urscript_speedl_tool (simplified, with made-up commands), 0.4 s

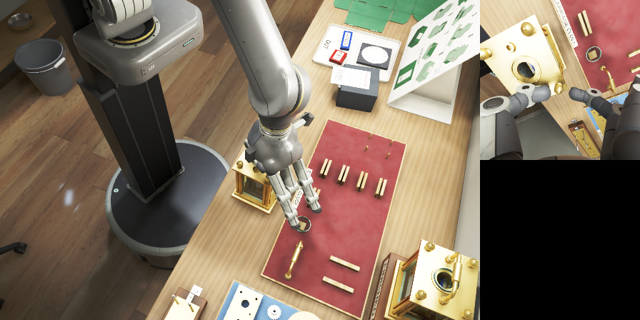R 61 728 444, 0 100 0, 57 0 -82, 27, tips 0 -26 158, 30 122 160, 0 24 160, -30 124 157. Base. Camera 885, -1 83 56, 100 1 0

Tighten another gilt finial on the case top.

speedl(in_tool([0.000, 0.000, 0.013, 0.00, 0.00, 0.00]), a=5)
rq_move(224)
set_thumb([0.000, 0.012, 0.000])
set_index([0.000, -0.003, 0.003])
set_middle([0.000, -0.013, 0.000])
set_ring([0.000, 0.000, 0.000])
set_base([0.000, 0.000, 0.000])
